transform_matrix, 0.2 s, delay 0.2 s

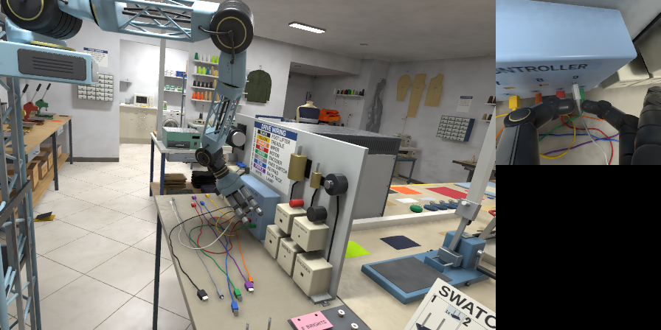R 712 -42 120, 57 -23 -79, -20 -97 14, 9, tips 0 -18 158, 30 121 160, 0 15 160, -30 125 157. Base. Camera 230 -982 565, 43 87 -24, 90 -41 11
matrix: 0.800 -0.195 0.567 0.712 -0.074 -0.970 -0.230 -0.042 0.595 0.142 -0.791 0.120; gripper: 0.009; thumb: 0.000 -0.018 0.158; index: 0.030 0.121 0.160; middle: 0.000 0.015 0.160; ring: -0.030 0.125 0.157
base: 0.000 0.000 0.000

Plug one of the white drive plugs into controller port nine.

matrix: 0.800 -0.195 0.567 0.711 -0.074 -0.970 -0.230 -0.042 0.595 0.142 -0.791 0.120; gripper: 0.000; thumb: 0.000 -0.011 0.154; index: 0.030 0.123 0.158; middle: 0.000 0.002 0.155; ring: -0.030 0.122 0.160
